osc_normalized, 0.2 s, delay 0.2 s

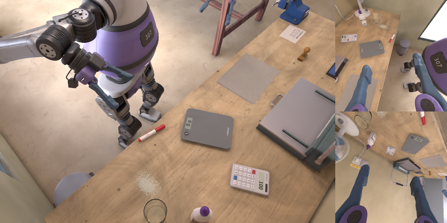R 355 -458 1240, 75 14 -65, -22 97 -5, 100. L 457 51 1212, -11 -76 -64, -96 -9 27, 100. Camera 672 -780 1778, -25 49 -83, 89 46 1

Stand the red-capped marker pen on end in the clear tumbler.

[-0.017, 0.002, -0.271, 0.014, 0.001, 0.209, -0.66, 0.000, 0.000, 0.000, 0.000, 0.000, 0.000, -1.00]
